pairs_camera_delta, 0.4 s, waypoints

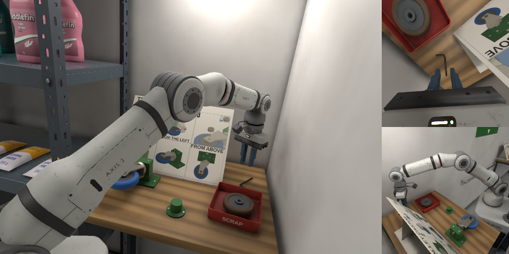R 208 127 839, -8 93 35, -68 -30 67, 24. Base. Camera 469, 10 -94 -32

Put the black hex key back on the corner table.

position x=-36 y=-61 z=-52 rotation rx=+6.5 ry=+2.6 rz=-5.5 grip=+36
